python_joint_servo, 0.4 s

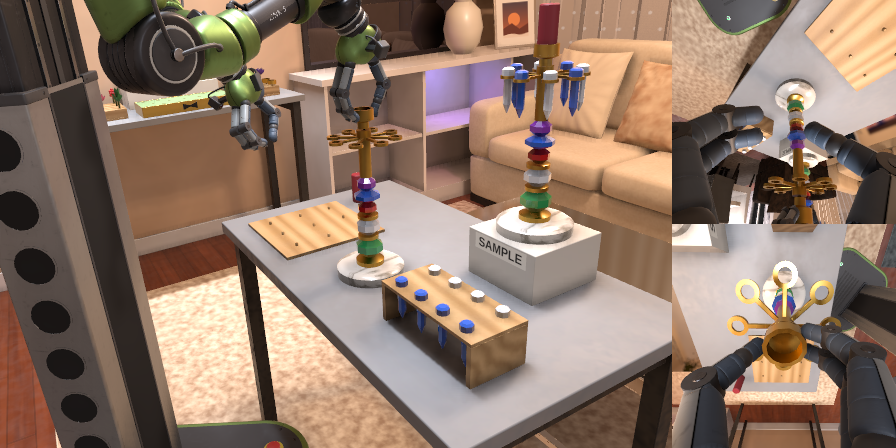R joints -51 7 101 -11 -70 -164, 407 147 329, 0 0 -100, -82 -57 0, 34, tips 0 -26 145, 12 25 147, -12 24 147. L joints -62 -47 129 -42 -94 -44, 218 181 268, 31 -14 -94, 42 91 0, 36, tips 0 27 129, 12 -26 131, -12 -26 131. Torso joints 827. Base. Camera 379 -888 538, -3 92 -39, 100 1 -7
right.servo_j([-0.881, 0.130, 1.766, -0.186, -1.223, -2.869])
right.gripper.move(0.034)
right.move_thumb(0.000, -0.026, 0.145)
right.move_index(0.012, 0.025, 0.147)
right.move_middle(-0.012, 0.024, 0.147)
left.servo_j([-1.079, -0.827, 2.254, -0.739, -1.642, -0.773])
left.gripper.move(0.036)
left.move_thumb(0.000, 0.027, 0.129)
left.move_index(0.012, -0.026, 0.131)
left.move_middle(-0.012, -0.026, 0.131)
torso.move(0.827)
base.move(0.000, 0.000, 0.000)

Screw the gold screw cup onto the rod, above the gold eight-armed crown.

right.servo_j([-0.937, 0.165, 1.721, -0.453, -1.352, -2.439])
right.gripper.move(0.019)
right.move_thumb(0.000, -0.019, 0.143)
right.move_index(0.012, 0.017, 0.145)
right.move_middle(-0.012, 0.015, 0.144)
left.move_middle(-0.012, -0.027, 0.131)
